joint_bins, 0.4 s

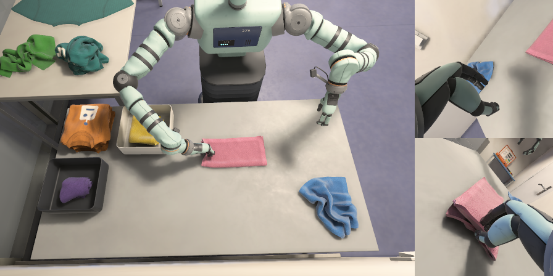R joints 71 60 -73 87 142 -54 -59, 522 -140 776, 0 18 -98, -1 98 18, 3, tips 14 34 102, 17 49 104, 4 51 104. L joints 43 70 -4 127 110 -120 82, 464 288 972, -9 1 -100, -99 13 9, 39, tips 12 -14 104, 18 -66 105, 3 -65 105. Torso joints 174. Base. Camera 926 -114 1797, -42 -2 -91, 2 100 -3

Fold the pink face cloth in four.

130 130 128 132 128 128 132 0 128 130 128 128 128 128 128 127 128 128 128 128 128 128 128 128 125 128 128 128 128 128 128 128 128 128 128 128 128 128
